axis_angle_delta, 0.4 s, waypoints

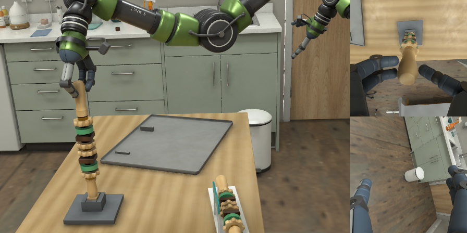R 496 -230 241, 83 -12 -54, 38 -58 72, 126, tips 0 -75 146, 12 74 147, -12 74 147. L 317 852 323, 4 -1 -100, -58 82 -3, 30, tips 0 24 129, 12 -23 130, -12 -23 131. Base. Camera -695 1393 675, 72 -59 -35, -65 -76 -6

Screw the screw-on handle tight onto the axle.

right position: 0.0 0.0 0.0; rotation: 0.97 0.23 -0.03 0.1; thumb: 0.0 0.0 0.0; index: 0.0 0.0 0.0; middle: 0.0 0.0 0.0
left position: 0.0 -0.1 0.0; rotation: 0.00 0.01 1.00 42.9; gripper: 2.4; thumb: 0.0 -0.5 0.0; index: 0.0 0.5 0.0; middle: 0.0 0.5 0.0
base: 0.0 0.0 0.0
